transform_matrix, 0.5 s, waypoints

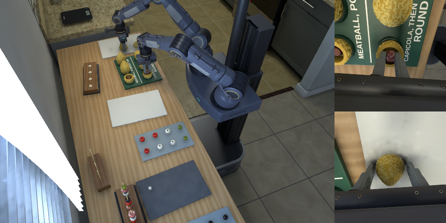R 453 -563 28, 0 0 -100, -1 -100 0, 66. L 388 -236 65, 0 0 -100, -100 6 0, 17. Base. Camera 721 954 1191, -23 -58 -78, -93 37 0
right matrix: 1.000 -0.011 -0.001 0.453 -0.011 -1.000 0.002 -0.563 -0.001 -0.002 -1.000 0.028; gripper: 0.066
left matrix: -0.059 -0.998 0.003 0.388 -0.998 0.059 0.000 -0.236 0.000 -0.003 -1.000 0.065; gripper: 0.017
base: 0.000 0.000 0.000

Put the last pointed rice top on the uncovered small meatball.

right matrix: 1.000 -0.011 -0.002 0.454 -0.011 -1.000 0.003 -0.562 -0.002 -0.003 -1.000 0.027; gripper: 0.053
left matrix: -0.060 -0.998 0.002 0.388 -0.998 0.060 0.001 -0.237 -0.001 -0.002 -1.000 0.065; gripper: 0.027
